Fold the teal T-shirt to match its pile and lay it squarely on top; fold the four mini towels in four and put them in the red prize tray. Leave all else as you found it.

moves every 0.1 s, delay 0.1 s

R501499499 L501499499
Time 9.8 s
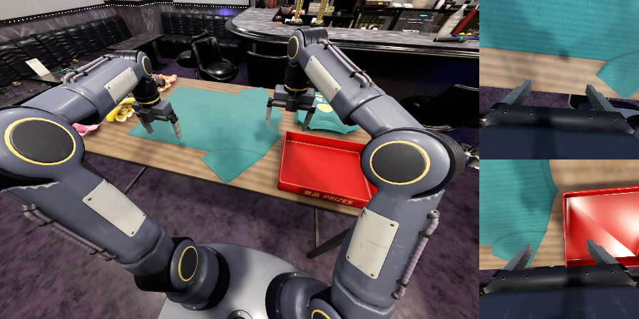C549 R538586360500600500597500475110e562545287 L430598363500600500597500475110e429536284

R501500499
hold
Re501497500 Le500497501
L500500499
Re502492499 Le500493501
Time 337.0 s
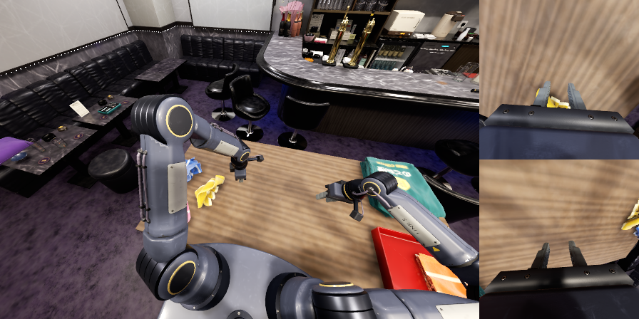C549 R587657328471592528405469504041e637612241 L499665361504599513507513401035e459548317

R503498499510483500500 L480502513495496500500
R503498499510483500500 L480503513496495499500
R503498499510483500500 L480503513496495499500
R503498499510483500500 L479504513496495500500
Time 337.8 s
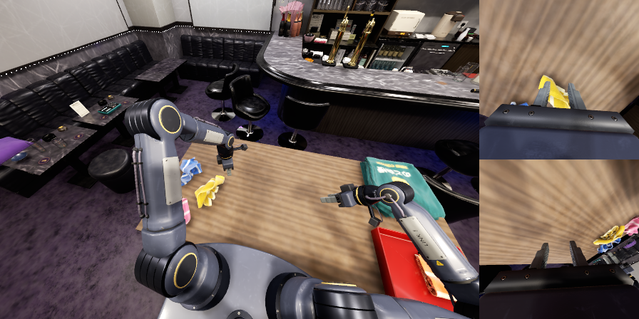C549 R590656328457583535415475454041e636624234 L484668372504600501519500402035e451555324

R502498498509484500500 L480505513496496500500
R502498498510483500500 L480505513495495500500
R503498498510483500500e496519503 L480506514495495500500
R502498498510483500500 L479506514496495500500
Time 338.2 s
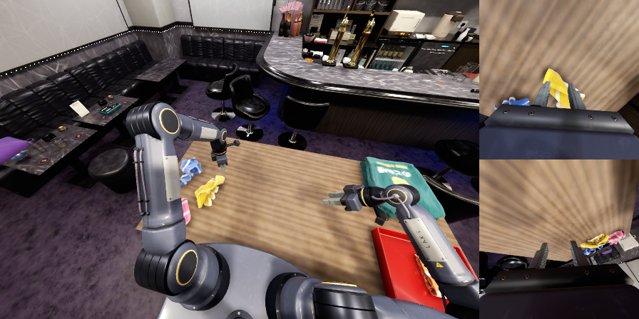C549 R591655327448578534428482433044e636630232 L476670378505600494526493404035e447560328

R502498498510483500500 L479507514496495500500
R502498497510483500500 L480506514495496499500
R502498497509484500500 L481506513495496499500
R501499498508486500500 L484505511496496500500
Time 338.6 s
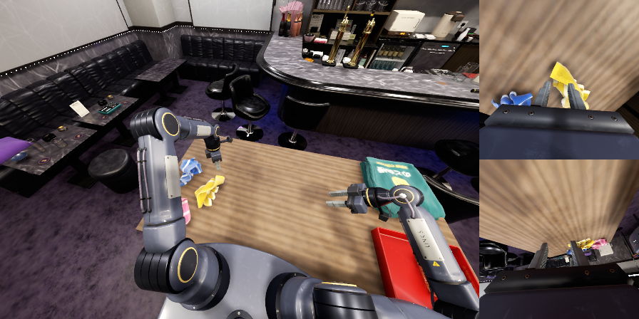C549 R592655326440573532446493416044e634636233 L468673384506599488532487406035e444566333

R500499499506490500500 L488504508498497500500
R500499499503495500500 L493502504
hold
hold
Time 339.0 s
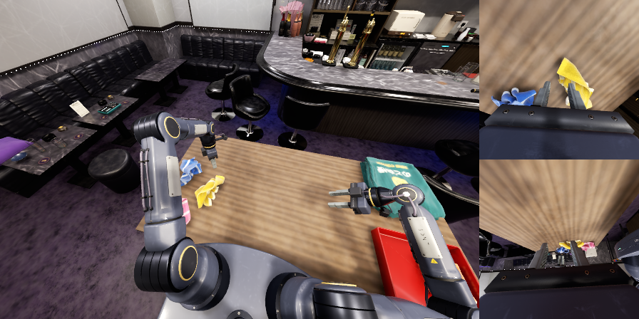C549 R593655326435571529460500409044e634639235 L463675387507598484536483408035e442571335

hold
hold
hold
L500499499
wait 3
L498501499498498499500
L496502500496496498500
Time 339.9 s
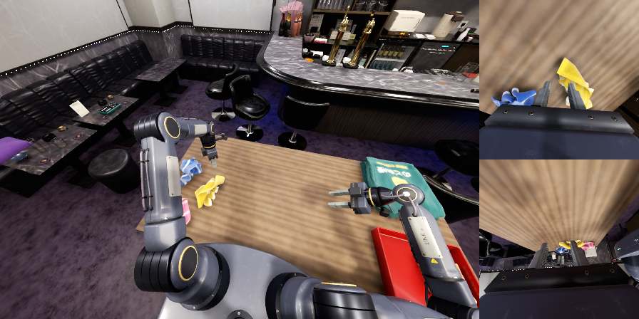C549 R593655326435571529459500409044e634638235 L463675387507599484535483408035e442571335

L495505500494493496500
L494506501492491494500
L495508500491490494500
L496509500491491494503
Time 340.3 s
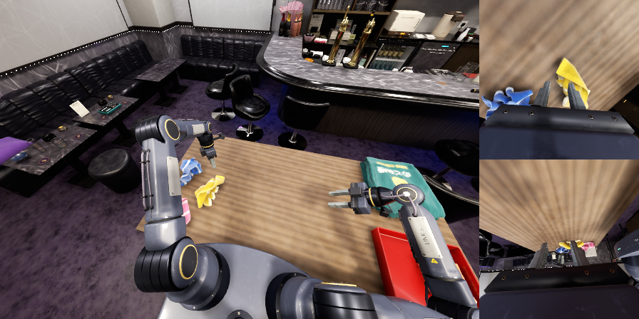C549 R593655326435571529459500409044e634638235 L462677388513596477542473413035e440576338

L498509499491491494500
L498509499491490494500
L499510498492490494500
L500511498492490494500
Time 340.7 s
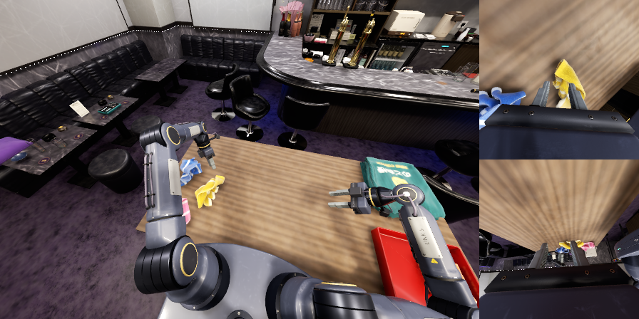C549 R593655326435571529459500409044e634638235 L461680388525591467551459424038e437585341

L501512498491490494500
L501512498491491494500
L501513498491491494500
L502513498492491494500
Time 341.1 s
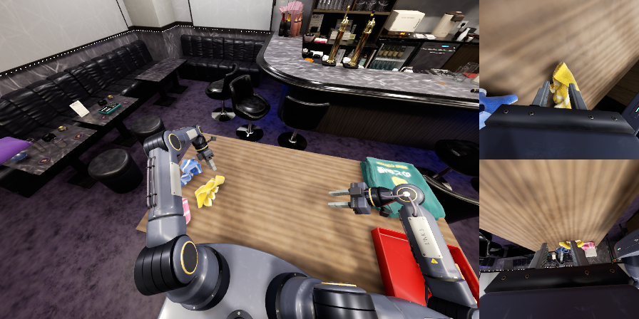C549 R593655326435571529459500409044e634638235 L461685388537584461556446437038e435595343

L505516495
L507518492498498499500
L510518489
L511517489
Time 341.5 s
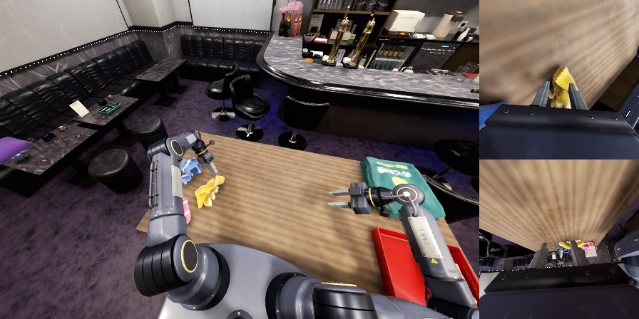C549 R593655326435571529459500409044e634638235 L463692386545579458558438447038e434604345

L510514490
L507509492
L503504495
L501501498
